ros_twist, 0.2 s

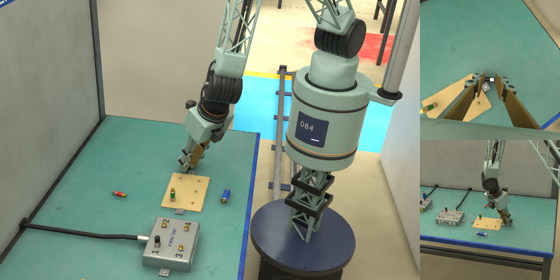R 646 -184 910, -6 -37 -93, -99 17 0, 34. Base. Camera 1625 582 1771, -69 -49 -53, -60 80 5

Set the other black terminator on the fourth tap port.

twist: {linear: {x: 0.000, y: 0.000, z: 0.000}, angular: {x: 0.00, y: 0.00, z: 0.00}}
gripper: {position: 0.000}
cmd_vel: {linear: {x: 0.000, y: 0.000}, angular: {z: 0.00}}
